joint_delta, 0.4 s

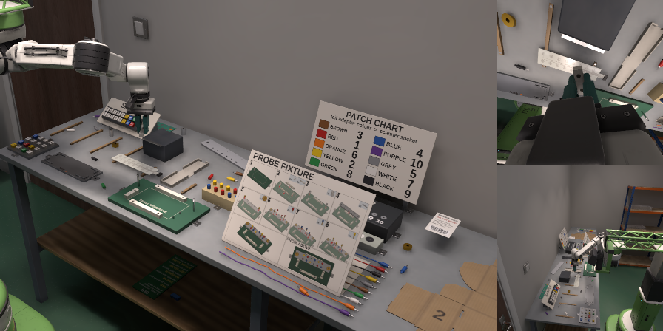R joints 88 101 -116 129 83 -63 10, 667 -252 150, 0 0 -100, 50 -86 0, 15. Torso joints 471. Base. Camera -664 -1680 1079, 71 50 -49, 59 -81 3

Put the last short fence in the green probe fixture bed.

R619513492446532518405492 T499 B500500500
